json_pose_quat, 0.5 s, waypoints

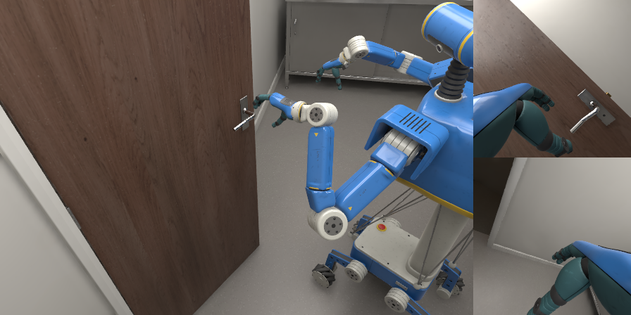R 561 -132 963, 0 0 -100, 100 0 0, 96, tips 15 -12 123, 21 106 124, 4 106 125. L 467 403 1114, 64 8 -77, -76 -10 -64, 72, tips 15 -3 125, 21 -91 126, 4 -90 125. Base. Camera -167 1103 1760, 57 -49 -66, -70 -71 -7
{"right": {"position": [0.561, -0.132, 0.963], "rotation": [0.000, 0.707, 0.707, -0.001], "gripper": 0.096, "thumb": [0.015, -0.012, 0.123], "index": [0.021, 0.106, 0.124], "middle": [0.004, 0.106, 0.125]}, "left": {"position": [0.467, 0.403, 1.114], "rotation": [0.255, -0.707, 0.620, -0.226], "gripper": 0.072, "thumb": [0.015, -0.003, 0.125], "index": [0.021, -0.091, 0.126], "middle": [0.004, -0.090, 0.125]}, "base": [0.000, 0.000, 0.000]}

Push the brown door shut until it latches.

{"right": {"position": [0.562, -0.133, 0.963], "rotation": [0.000, 0.707, 0.707, -0.002]}, "left": {"position": [0.467, 0.402, 1.114], "rotation": [0.256, -0.706, 0.620, -0.225], "gripper": 0.073}, "base": [-0.011, 0.074, -0.146]}
